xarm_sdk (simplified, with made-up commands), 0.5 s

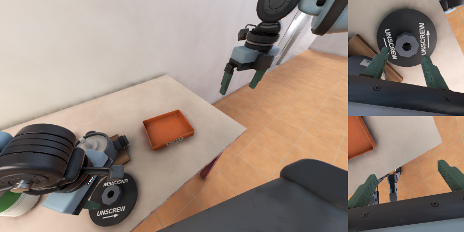R 468 -337 250, 0 0 -100, 0 -100 0, 110. L 346 136 92, 0 0 -100, -85 52 0, 61. Base. Camera 213 -25 463, 66 -22 -72, -31 -95 0
right.set_servo_cartesian([468.4, -336.7, 249.5, -180.0, 0.0, 0.0])
right.set_gripper_position(850)
left.set_servo_cartesian([346.2, 136.5, 92.4, 180.0, -0.3, -121.4])
left.set_gripper_position(468)
base.move(0.0, 0.0, 0.0)

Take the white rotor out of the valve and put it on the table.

right.set_servo_cartesian([468.6, -336.5, 249.9, -180.0, 0.0, 0.0])
left.set_servo_cartesian([407.4, 158.6, 183.2, 180.1, -0.3, -119.0])
